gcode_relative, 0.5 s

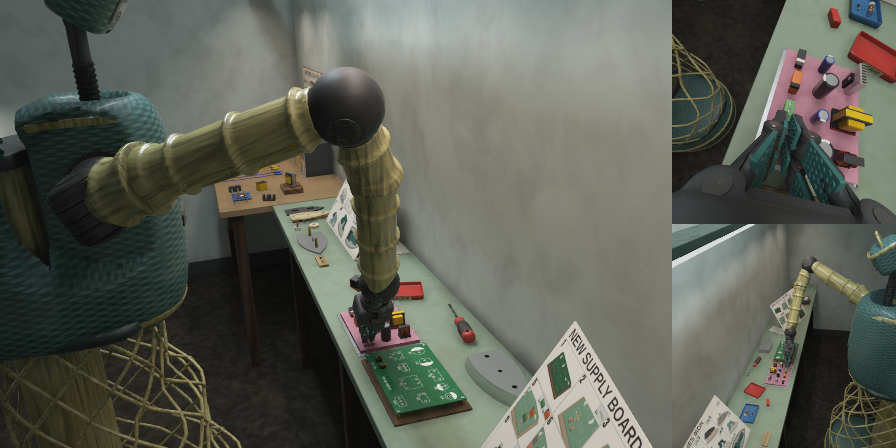R 591 -84 47, -3 59 -81, 100 6 1, 5. Camera 344 -1323 778, 14 93 -34, 98 -18 -7

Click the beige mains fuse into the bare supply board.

G91 G1 X2.0 Y-42.0 Z33.9 A0.0 B0.0 C0.0 S0.1
